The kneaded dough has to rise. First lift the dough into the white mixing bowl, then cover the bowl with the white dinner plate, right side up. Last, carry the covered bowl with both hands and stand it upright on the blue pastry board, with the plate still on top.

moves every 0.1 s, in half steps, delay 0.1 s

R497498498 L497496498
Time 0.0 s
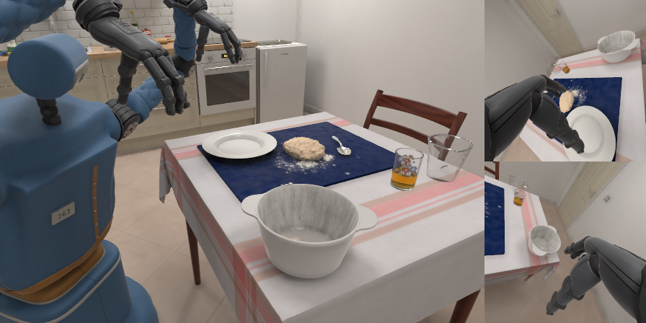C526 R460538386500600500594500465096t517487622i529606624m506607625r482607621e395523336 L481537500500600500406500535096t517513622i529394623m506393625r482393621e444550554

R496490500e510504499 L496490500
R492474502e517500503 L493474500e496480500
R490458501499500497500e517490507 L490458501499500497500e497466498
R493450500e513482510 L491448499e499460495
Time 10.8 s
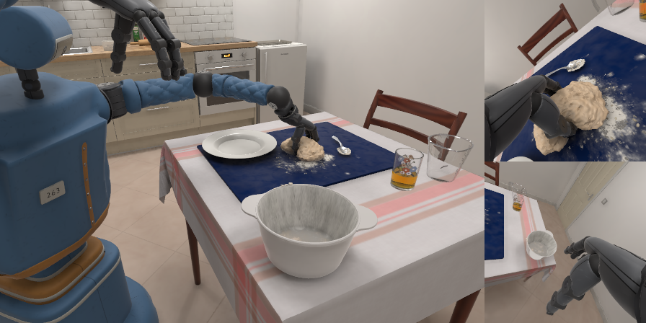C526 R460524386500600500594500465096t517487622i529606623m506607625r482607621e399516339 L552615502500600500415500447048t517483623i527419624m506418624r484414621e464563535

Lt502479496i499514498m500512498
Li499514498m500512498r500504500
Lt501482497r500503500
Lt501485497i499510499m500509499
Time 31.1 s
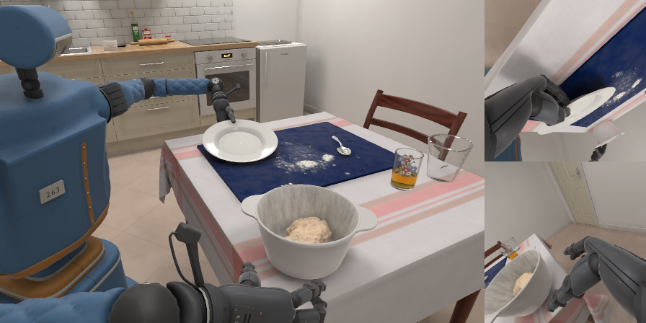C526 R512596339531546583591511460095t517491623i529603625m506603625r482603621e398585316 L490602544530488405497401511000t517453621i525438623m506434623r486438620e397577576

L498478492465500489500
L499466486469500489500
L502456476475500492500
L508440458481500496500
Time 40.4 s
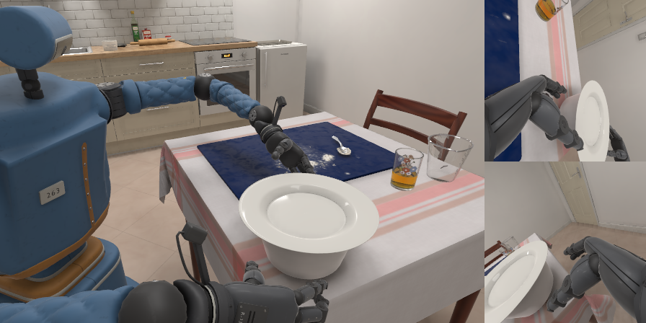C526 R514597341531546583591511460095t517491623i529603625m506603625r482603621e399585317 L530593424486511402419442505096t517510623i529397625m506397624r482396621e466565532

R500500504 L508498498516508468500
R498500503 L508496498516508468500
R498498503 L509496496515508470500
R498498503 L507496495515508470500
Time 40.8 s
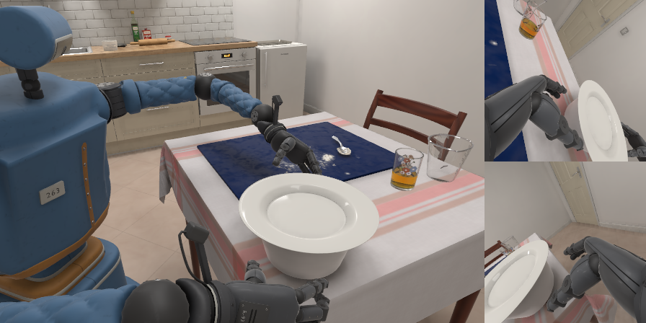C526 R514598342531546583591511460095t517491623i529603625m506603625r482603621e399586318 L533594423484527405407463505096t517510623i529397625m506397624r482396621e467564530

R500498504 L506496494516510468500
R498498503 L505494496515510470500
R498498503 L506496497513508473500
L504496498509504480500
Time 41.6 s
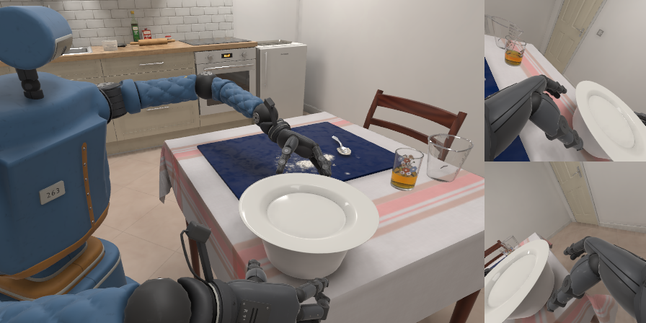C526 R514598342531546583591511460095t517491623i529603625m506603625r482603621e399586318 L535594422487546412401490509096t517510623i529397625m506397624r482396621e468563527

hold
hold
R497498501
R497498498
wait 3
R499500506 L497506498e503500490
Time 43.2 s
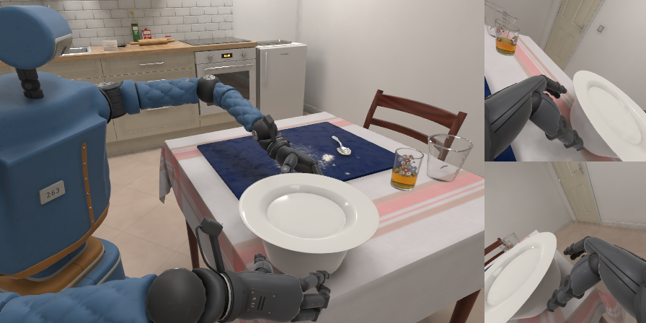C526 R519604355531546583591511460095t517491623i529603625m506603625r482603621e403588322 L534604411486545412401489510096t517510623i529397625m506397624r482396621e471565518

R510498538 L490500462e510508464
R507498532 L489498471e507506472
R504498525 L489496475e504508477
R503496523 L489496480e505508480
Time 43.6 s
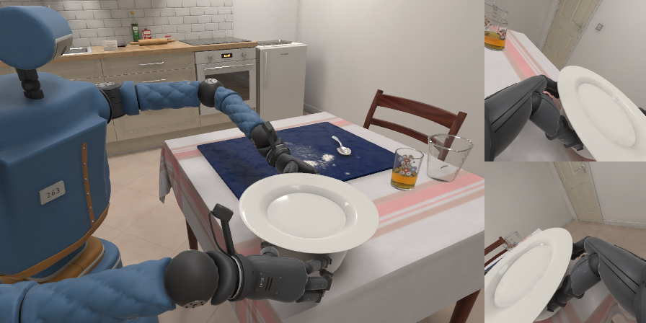C526 R521604361532546583591511460096t517491623i529603624m506603625r482603621e405588325 L533604404487545412401489509096t517510623i529397624m506397624r482396621e472567513

R501496526 L487496479e505506480
R502496529503498499500i500497501 L485498478i500502501e503504479
R500494528t501502501i500498501r500499500 L484496477i500504501
R498494527t501507502i500495502m500498500r500496500 Lt502498501i499506502
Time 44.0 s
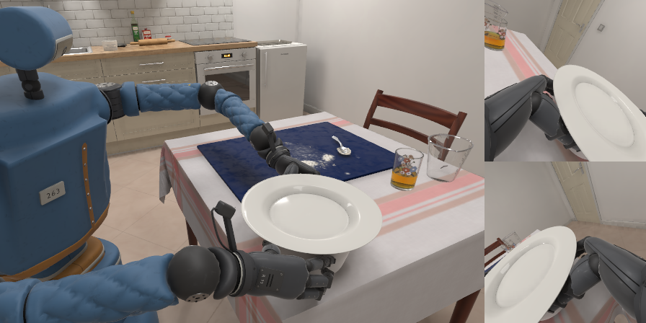C526 R522604362534545583590511457096t516490623i529608623m506603625r482603621e406588325 L533604403489546412401489507096t516511622i529392623m506397624r482396621e473568512

L482496480i499508503
Rt501507502 Li499509503
Lt503497501i499511504
Lt502495502i499507503m500503501r500504500
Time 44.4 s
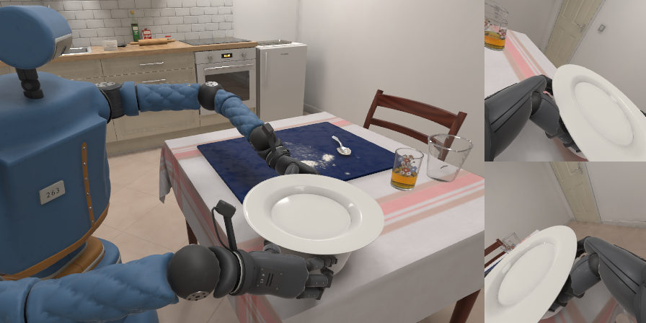C526 R522604362534545583590512457096t515492623i529609622m506602625r483599621e406588325 L533604403489545412401489506096t515511622i529392623m506397624r482396621e473568512

R499490525 L479492481i500505502r500505500
R498486527 L478488482
R496478535 L478478490
R493466544 L476466502
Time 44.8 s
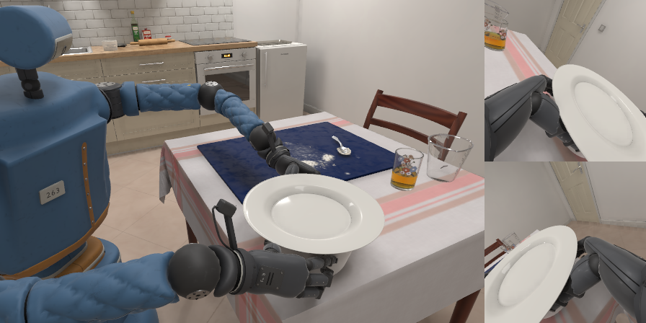C526 R522604363534545583589512457096t514493623i530611622m506602625r483599621e406587324 L533604403489546412401488506096t514509623i529391622m506400625r483401621e473568513

R490454561499492497500 L470456520t503497501
R486448575 L466454534497504498500
R484454590500490496500 L462458550498502499500
R484460599500488496500e522484518 L460464560499502497500e478480561
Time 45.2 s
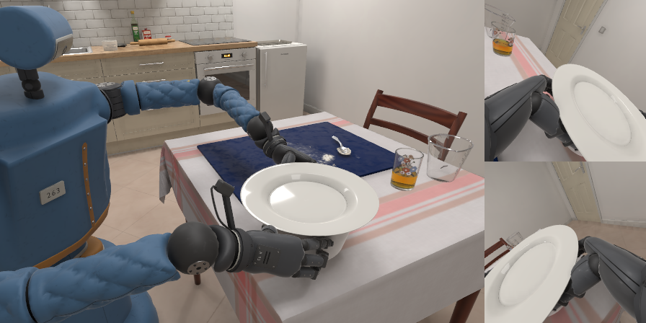C526 R520597374532546583590512458096t513494623i530611622m506602625r483599621e406583324 L530597414491546411401488504096t513508623i529390622m506400625r483401621e469565524

R481468607499486497500 L458470568499502497500t503499501i499507503m500499500
R482470610501484498500 L457474570498500499500t503500500i499506502m500499499
R482474610502484497500 L457478570498500499500t503501500
R482476610500484496500 L457480570498500499500t503500500
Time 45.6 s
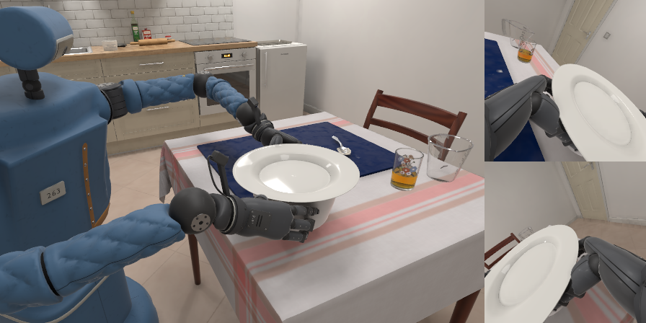C526 R517593390528546585592512463096t513494623i530611622m506602625r483599621e410581327 L526593431496546411401488499096t514509623i529390622m506399625r483401621e460564542

R482480610500484496500 L457482570498500499500t503497501i499507503
R479480611502484497500 L457484570499500497500
R479482611501484498500 L456486567499500497500t503499501i499506503
R479484611501484498500 L458486568499500497500t503500500i499506502
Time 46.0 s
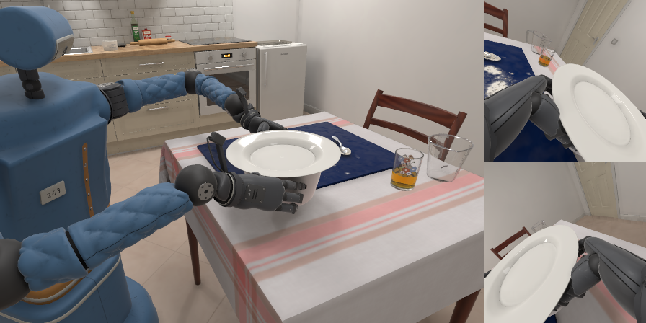C526 R514592409522546586595512470096t513494623i530611622m506602625r483599621e416580334 L519592450502545411401488492096t514509623i530389622m506399624r483401621e447565557

R479484611502484497500t504503501 L460488569499500497500t503501500m500499500
R478486610502484497500 L460488569499500497500t503502500
R478488610501486498500 L459490566499500497500i499505502
R478488610501486498500t504502501i499493503 L461492567501500498500t502501500
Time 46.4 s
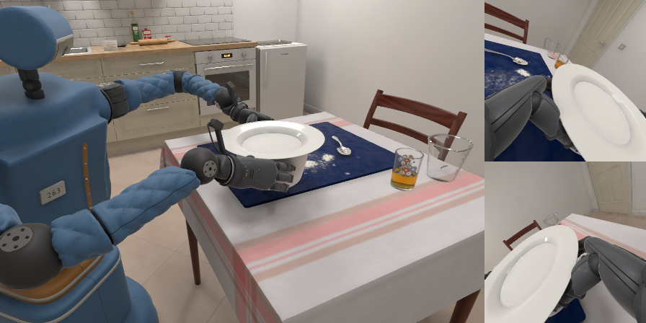C526 R511592428516546588596512476096t512493623i530610622m506602625r483599621e421581344 L513592470508545411402488485096t515511622i530390622m506398624r483401621e430567568

R478488610502484497500t505501501m500501500 L462494566501500498500t501498501i499506503
R478490610500484496500t505501501i499494502 L462494566499500497500t501495501i499508503m500501500e437510525
R476494609500484496500t505500501e524492570 L463496567499500497500e433516519
R475494610501484498500t504503501i499493502e524472570 L465500568502500497500t502496501
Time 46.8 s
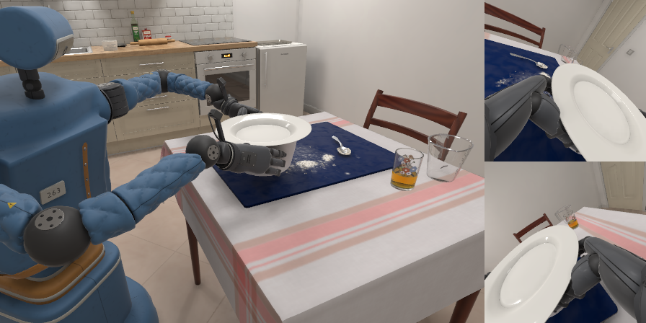C526 R509592448510546588598512483096t513492623i529609622m506602625r483599621e426580356 L507592489514545412403488479096t515510623i530387620m506398624r483401621e412569575

R473496609501486498500t504506502i499493503m500499500e522460569 L466502566502500497500
R473502607502486497500e518474573 L467506564499500497500
R472508599502488497500t504505501 L470512559499502497500
R473514591501490498500t504503501i499494502 L475516550
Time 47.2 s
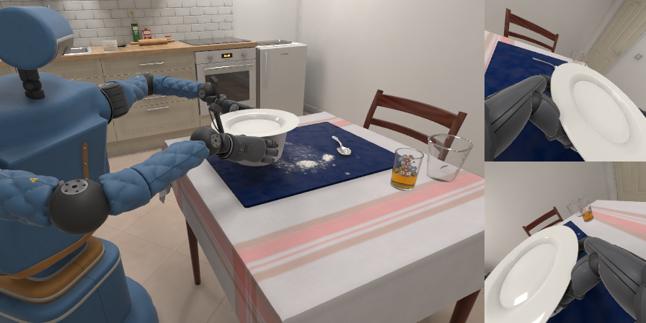C526 R506595467505546589599511489096t513492623i529610622m506602625r483599621e429576368 L501595508519545413405488473096t515509623i530386620m506398624r483401621e396572577

R476518576t504505502i499492503 L480520535t502498501
R478518561t504504502i499493503 L486520520501506498500t502500500i499510504
R479514543t504503501m500501500 L489516503t502501500
R483506529t504502501i499494502 L492508490i499510504m500501501
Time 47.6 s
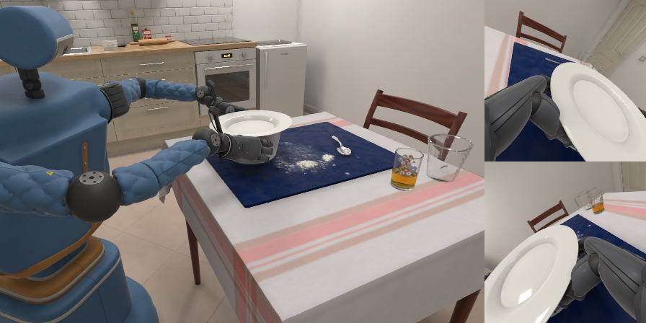C526 R504601478504546589599511490096t513492623i529610622m506602625r483599621e429580376 L499602519520545413405487471096t515509623i530386620m506398624r483401621e390575576

R484502523t503505501i499493502 L494504483t501501500i499509504
R485500521t502507502m500499500 L495502481t501501500
R486498520 L495502481501508498500m500501500
R486496520501492498500 Lt501497501i499511505m500502500
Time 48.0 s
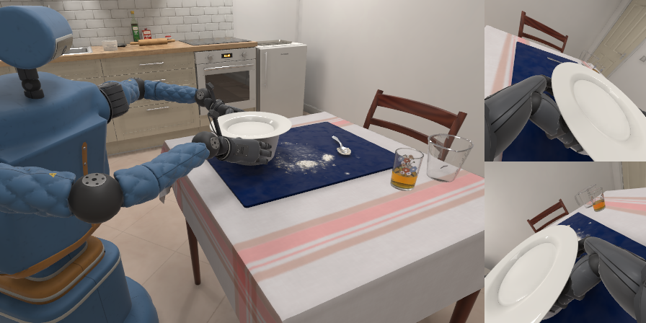C526 R503602479504546589599511490096t515491623i529609622m506602625r483599621e429580377 L498603519521545413405489471096t517512622i530385619m506397625r483401621e390576576

Rt502505501 Lt500494502i499512505m500503500
Rt502504501i500495502m500501500
Rt502503501
R484496519t502503501 L495498481t500497501i499509504m500502500
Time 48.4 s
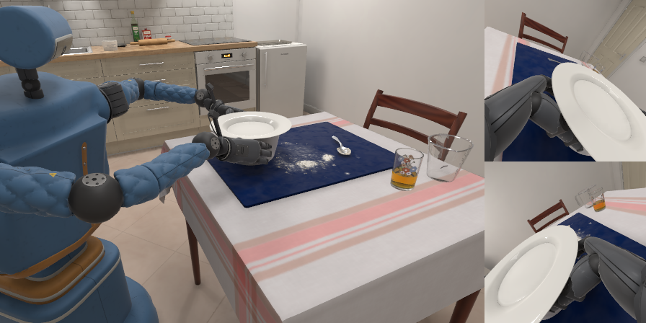C526 R504602479504545589599511490096t515490623i529609622m506602625r483599621e429580377 L498603519521545413405489471096t516510623i530385620m506397624r483401621e390576576

R484496516t502501501i500495502m500502500r500502500 L494498483t501500500i500503501m500501500
R486496513t502499500i500496502m500504500r500505500 L495498485t501501500i500499500m500499500r500499500
R487496506t502497499i500497501m500504500r499507500 L493498492t501502499i500499499m500498500r500498500
R488496497t502497499i500496502m500503500r499506500 L494498499t500503499i500497498m500498500r500497500
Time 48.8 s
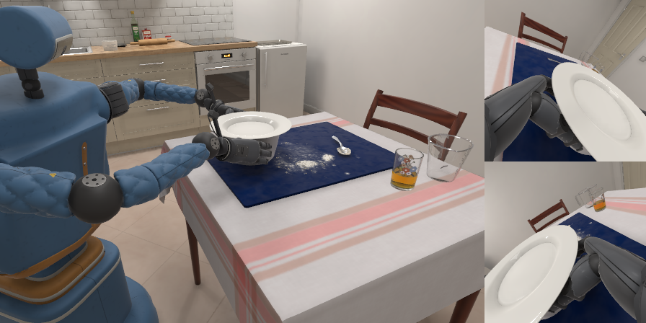C526 R503602479503545589599511491096t516489622i529610622m506605625r482604621e429580376 L498603520520545413405489472096t517511623i530384619m506396624r483400621e389576576

R490494489t501497499 L493496508m500498500
R493494480i500495502 L493494519
R496492467t500499500 L493492533
R499492453i500498501 L494490543t500501500i500502501m500498500r500495500
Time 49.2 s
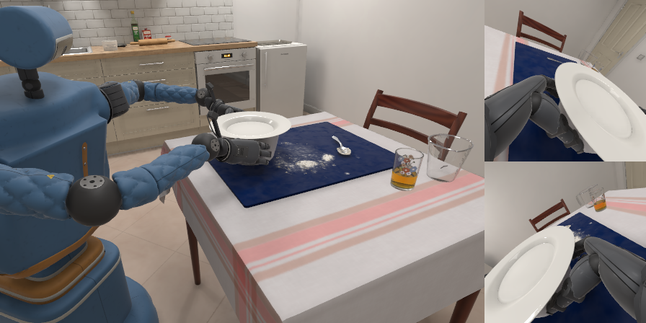C526 R502602476501545589599511493096t517487622i529605624m506607625r482607621e429580372 L497603523518545413404489474096t516513622i530385619m506395624r483398621e388579576

R501488443i500501500 L493486552i499506503e492520498
R501480438 L493480560i499507503e498518496
R503468439 L493468560e499512497
R501458443 L493458556i500503501
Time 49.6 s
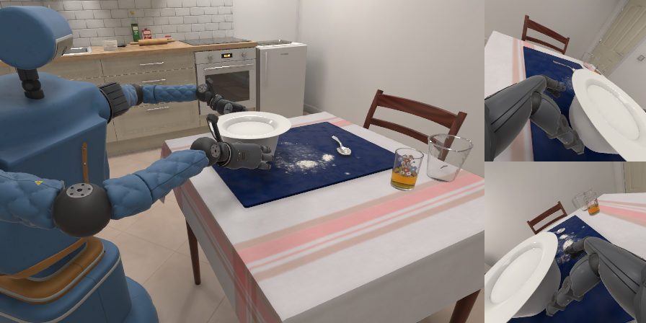C526 R504599463501545589599511493096t517487622i529605624m506607625r482607621e428577361 L496600535518545412404489475096t516513622i529392623m506393624r482393621e386583575

R500452449 L492452549
R500450456 L493452540
R499460469 L495460529
R498472480 L496472519
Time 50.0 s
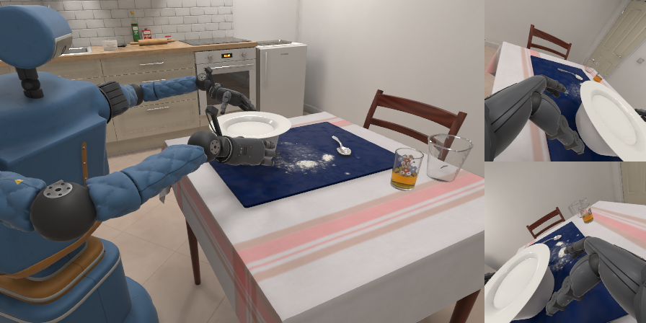C526 R505589452501545589599511493096t517487622i529606624m506607625r482607621e426572354 L495590546518545412404489475096t516513622i529394623m506393624r482393621e386581575

L498484508
R498492496
hold
hold
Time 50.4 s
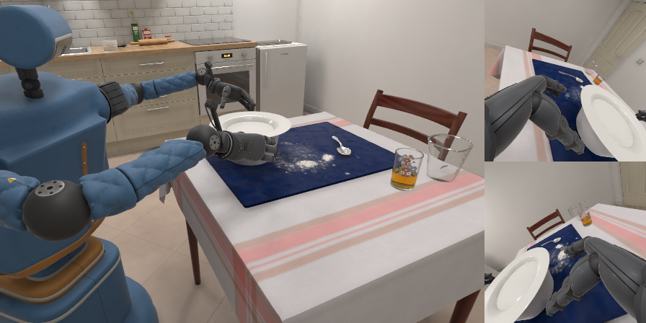C526 R505587451501545589599511493096t517487622i529606624m506607625r482607621e426571353 L495588547518545412404489475096t516513622i529394623m506393624r482393621e387581575

hold
hold
R497498498
L499496497
R497498498
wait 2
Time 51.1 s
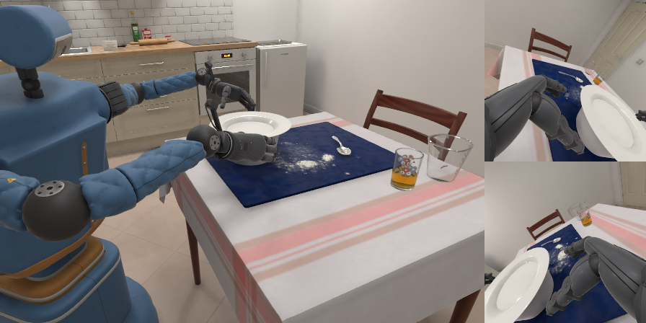C526 R505587451501545589599511493096t517487622i529606624m506607625r482607621e426571353 L495588547518545412404489475096t516513622i529394623m506393624r482393621e387581575

hold
hold
hold
hold
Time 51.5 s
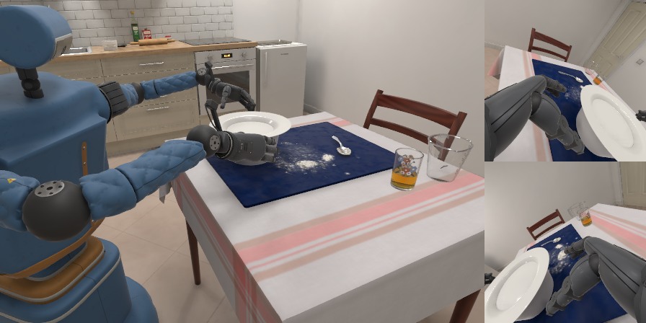C526 R505587451501545589599511493096t517487622i529606624m506607625r482607621e426571353 L495588547518545412404489475096t516513622i529394623m506393624r482393621e387581575

hold
hold
hold
hold
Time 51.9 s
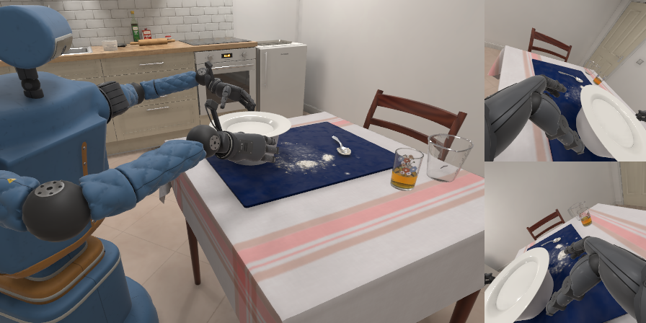C526 R505587451501545589599511493096t517487622i529606624m506607625r482607621e426571353 L495588547518545412404489475096t516513622i529394623m506393624r482393621e387581575

done
